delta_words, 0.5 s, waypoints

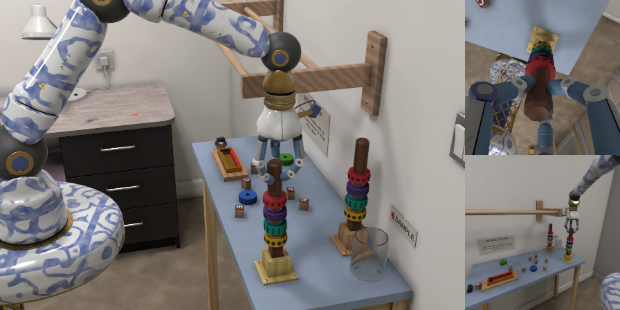R 84 548 971, 0 100 0, 6 0 -100, 21, tips 0 -19 146, 10 9 143, -17 15 147. Base. Camera 799, -1 46 89, 100 1 0

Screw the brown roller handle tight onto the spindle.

R left 1 down 1 away 1 tipaway 0 open 3t500499500i504493500m498504500 B500500500
